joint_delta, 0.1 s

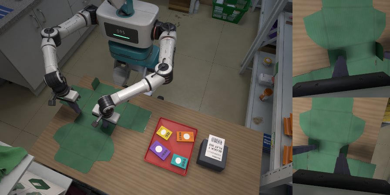R joints 99 15 -95 58 -76 86 -137, 585 -79 75, 1 13 -99, 0 -99 -13, 0. L joints 94 18 -97 60 -75 78 -140, 587 82 22, 0 -21 -98, -1 -98 21, 0. Torso joints 270. Base. Camera 933 464 1004, -50 -20 -84, -36 93 -1

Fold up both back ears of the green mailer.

R459501505504496452499500 L493496497494498498497500 T499 B500500500
